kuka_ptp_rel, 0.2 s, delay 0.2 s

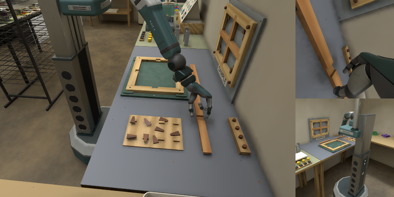R joints 37 89 52 -9 -49, 647 -459 853, 0 -56 -83, 100 0 -1, 28, tips 15 17 125, 15 76 125, 7 44 74. Torso joints 836. Base. Camera 477 -1028 1366, -7 79 -62, 100 10 1

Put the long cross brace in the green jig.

PTP_REL {A1 0.00, A2 0.05, A3 -0.11, A4 0.07, A5 0.00}
GRIP(27.4)
